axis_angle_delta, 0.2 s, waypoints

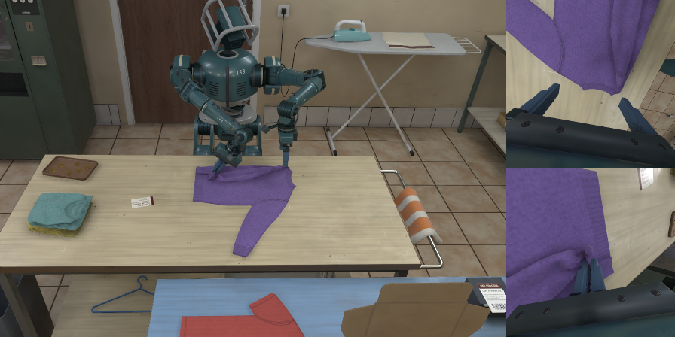R 530 -48 905, 0 -57 -82, 0 -82 57, 4. L 573 231 1016, 0 1 -100, -100 0 0, 110. Base. Camera 2067 26 2050, -80 5 -59, 3 100 3

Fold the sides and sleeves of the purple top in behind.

right position: 0.1 0.7 -0.9; rotation: -0.61 -0.68 0.40 0.1; gripper: 0.2
left position: 0.0 0.0 0.0
